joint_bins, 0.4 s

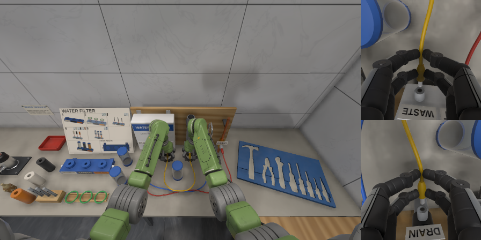R joints -14 18 25 60 139 128 60, 559 -54 92, -2 8 -100, 0 100 8, 1, tips 19 -7 145, 18 10 146, -18 13 145, -18 -9 145. L joints -12 7 46 47 46 -121 -36, 555 78 91, 1 -9 -100, 0 100 -9, 1, tips 19 9 146, 18 -9 146, -18 -11 144, -18 11 145. Torso joints 824. Base. Camera 115 1 834, 71 0 -71, 1 -100 0

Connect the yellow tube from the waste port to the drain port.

128 127 129 129 127 129 128 0 128 128 128 128 128 128 128 128 128 128 128 128 129 140 121 121 125 133 124 0 128 128 128 128 128 128 128 128 128 128 128 128 128 128 128 128
